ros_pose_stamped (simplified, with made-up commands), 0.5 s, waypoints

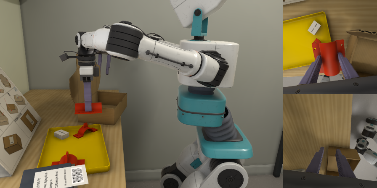R 579 -278 968, 0 37 -93, -100 1 1, 38. L 499 171 912, -1 0 -100, 34 -94 0, 52. Base. Camera 181 967 1201, 12 -96 -27, -99 -14 3
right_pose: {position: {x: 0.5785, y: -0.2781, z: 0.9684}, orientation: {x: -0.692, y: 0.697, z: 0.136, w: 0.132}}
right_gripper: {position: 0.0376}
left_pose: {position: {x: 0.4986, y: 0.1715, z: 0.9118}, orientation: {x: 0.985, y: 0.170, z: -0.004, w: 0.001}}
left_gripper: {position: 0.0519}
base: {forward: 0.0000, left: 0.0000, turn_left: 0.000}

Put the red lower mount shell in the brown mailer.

right_pose: {position: {x: 0.5784, y: -0.2782, z: 0.9682}, orientation: {x: -0.692, y: 0.696, z: 0.136, w: 0.132}}
left_pose: {position: {x: 0.4980, y: -0.0143, z: 0.9187}, orientation: {x: 0.999, y: 0.032, z: -0.002, w: 0.004}}
left_gripper: {position: 0.0466}
